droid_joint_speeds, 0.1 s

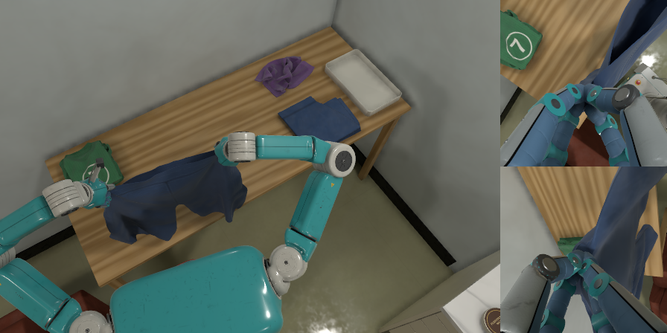R joints 100 69 -44 118 102 -102 -52, 392 -200 1320, 48 12 -87, -57 79 -20, 0, tips 0 -6 124, 1 0 126, 0 6 128, -10 0 126. L joints 98 61 -39 116 -78 100 -8, 387 150 1322, 43 -26 -86, -7 -96 26, 0, tips 0 6 122, 4 0 125, 0 -6 125, -10 0 119. Torso joints 508. Base. Camera -195 -81 2351, 45 -15 -88, -33 -95 0

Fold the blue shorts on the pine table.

[-0.20, 0.31, 0.20, 0.01, 0.24, -0.03, -0.54, 1.00, 0.000, 0.000, 0.000, 0.000, 0.000, 0.000, 0.000, 0.000, 0.000, 0.000, 0.000, 0.000, 0.25, -0.26, -0.11, 0.10, 0.07, 0.03, 0.73, 1.00, 0.000, 0.000, 0.000, 0.000, 0.000, 0.000, 0.000, 0.000, 0.000, 0.000, 0.000, 0.000, 0.000, 0.000, 0.000, 0.00]
